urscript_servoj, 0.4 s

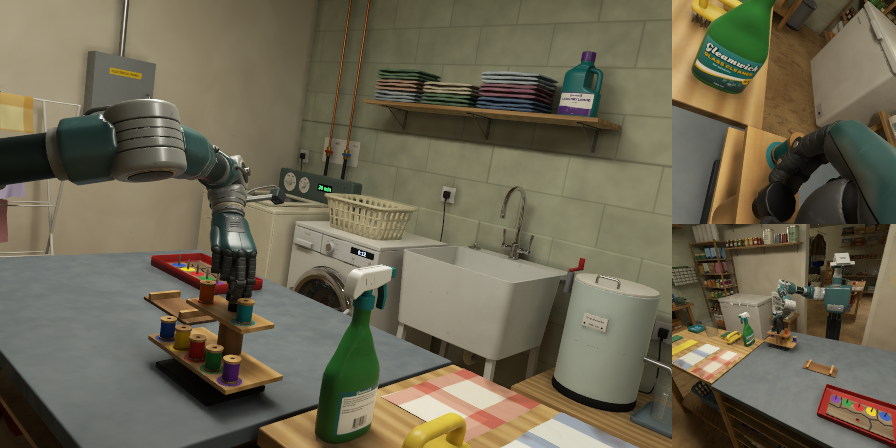R joints 113 39 -120 83 90 -110 147, 559 -296 159, 0 0 -100, -36 -93 0, 25, tips 15 27 124, 24 67 126, 6 67 125, -10 42 56, -22 42 51. Torso joints 675. Base. Camera -59 -1075 454, 73 67 -15, 68 -72 15
servoj([1.9726, 0.6799, -2.0871, 1.4445, 1.5711, -1.9197, 2.5620])
rq_move(188)
set_thumb([0.015, 0.027, 0.124])
set_index([0.024, 0.067, 0.126])
set_middle([0.006, 0.067, 0.125])
set_ring([-0.010, 0.042, 0.056])
set_little([-0.022, 0.042, 0.051])
set_torso([0.675])
set_base([0.000, 0.000, 0.0000])

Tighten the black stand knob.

servoj([2.0477, 0.7731, -2.1083, 1.6502, 1.3984, -1.7874, 2.2684])
rq_move(182)
set_thumb([0.016, 0.026, 0.124])
set_index([0.024, 0.068, 0.126])
set_middle([0.006, 0.068, 0.125])
set_ring([-0.011, 0.043, 0.056])
set_base([0.000, 0.000, 0.0001])
